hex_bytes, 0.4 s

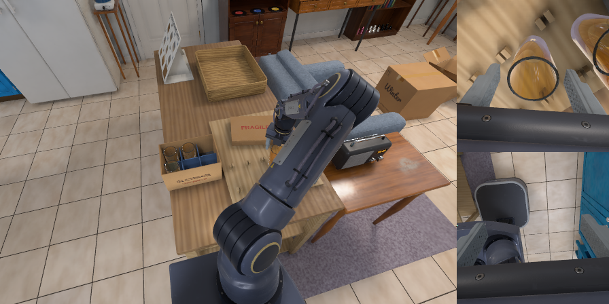R 464 235 -286, 0 100 0, 25 0 -97, 110. L 204 717 576, 0 100 0, 87 0 -50, 75. Base. Head 76 52. Camera 829, 0 78 62, 100 0 0

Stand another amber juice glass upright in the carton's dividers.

8008008008008008000008037FC8018017F7800AF0800800800800800
